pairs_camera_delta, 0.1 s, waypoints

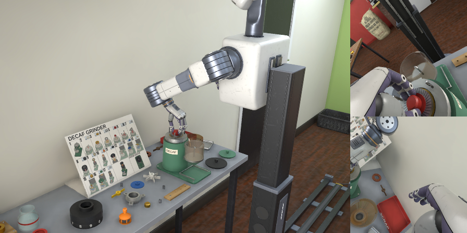R 185 -166 2046, -3 93 35, -99 -8 14, 96, tips 15 -12 123, 21 106 124, 4 106 125, -13 107 122, -28 104 102. L 9 72 1912, -1 93 36, -88 -18 44, 23, tips 18 -29 124, 25 -66 126, 6 -67 126, -10 -43 56, -22 -42 51. Base. Camera 961, 3 -93 -36

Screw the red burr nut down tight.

R: position x=-1 y=+0 z=+0 rotation rx=+0.5 ry=-0.1 rz=+0.3 thumb thumb_x=+0 thumb_y=+0 thumb_z=+0 index index_x=+0 index_y=+0 index_z=+0 ring ring_x=+0 ring_y=+0 ring_z=+0 | L: position x=+0 y=+0 z=-1 rotation rx=-0.1 ry=+3.7 rz=+1.4 grip=-14 thumb thumb_x=+1 thumb_y=-35 thumb_z=-16 index index_x=-4 index_y=+19 index_z=-7 middle middle_x=-1 middle_y=+18 middle_z=-8 ring ring_x=+0 ring_y=+0 ring_z=+0 little little_x=+1 little_y=+1 little_z=+1 | base forward=+0 left=+0 turn_left=+0.0
